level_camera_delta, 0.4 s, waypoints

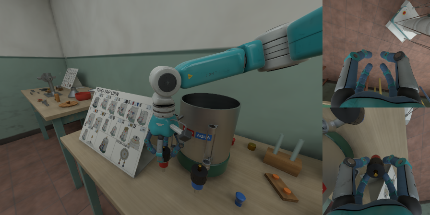R 7 256 296, 0 100 0, -97 0 22, 44, tips 0 -29 123, 29 0 123, 0 29 123, -29 0 123. L -446 65 -34, 1 100 0, 91 -1 42, 30, tips 0 22 123, 22 0 123, 0 -22 123, -22 0 123. Base. Camera 397, 0 35 93, 100 0 0

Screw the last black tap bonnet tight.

R500500500500500500491t500505500i495500500m500495500r506500500 L500499499501502500501t500500500i500500500m500500500r500500500 B501500500
